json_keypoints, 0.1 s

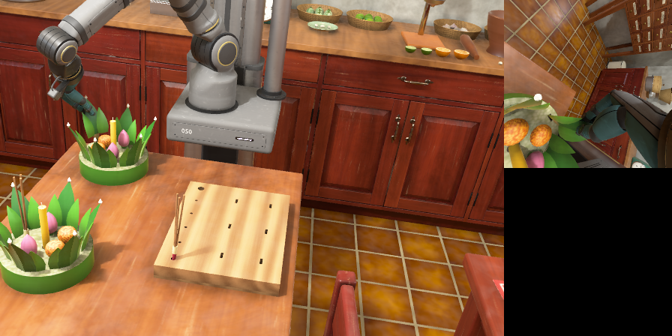R 314 -255 120, -29 53 -79, -54 -78 -32, 1, tips 12 30 105, 18 43 106, 3 44 105. Camera 1451 230 678, -87 -6 -49, -12 99 9
{"arm": {"points": [349.2, -319.1, 215.4, 319.6, -246.9, 123.6, 308.3, -263.3, 116.8], "thumb": [12.5, 29.9, 104.9], "index": [17.7, 42.9, 105.6], "middle": [3.2, 44.2, 105.4]}}

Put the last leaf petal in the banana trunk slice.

{"arm": {"points": [350.2, -317.6, 215.8, 320.2, -246.7, 123.2, 309.2, -262.8, 116.7], "thumb": [13.4, 33.7, 103.8], "index": [17.9, 44.1, 105.0], "middle": [3.2, 44.0, 105.4]}}
